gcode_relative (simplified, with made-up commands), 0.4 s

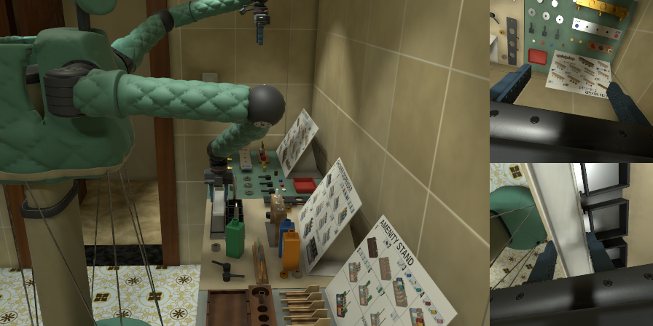R 485 110 95, 0 0 -100, 100 0 0, 43. L 674 619 664, 0 0 -100, 0 100 0, 110. Base. Camera 516 -1446 835, 4 93 -35, 100 -4 1

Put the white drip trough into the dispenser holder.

T1 G91 G1 X-2.3 Y-0.7 Z-23.3 A-0.1 B0.1 C0.0 S33.2
T2 G91 G1 X-0.4 Y-0.1 Z0.2
